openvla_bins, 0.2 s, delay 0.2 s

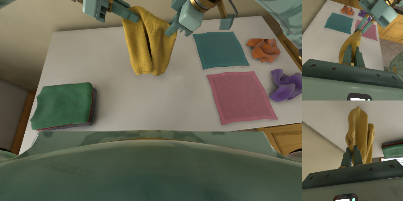R 59 -224 356, -38 -1 92, -26 96 -10, 7. L -49 -244 323, 85 12 52, 10 92 -37, 8. Base. Head 0 69. Camera 1290, 0 -36 -93

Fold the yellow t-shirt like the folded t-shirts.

129 127 121 118 138 114 16 126 131 126 129 121 130 14 128 128 128 128 128
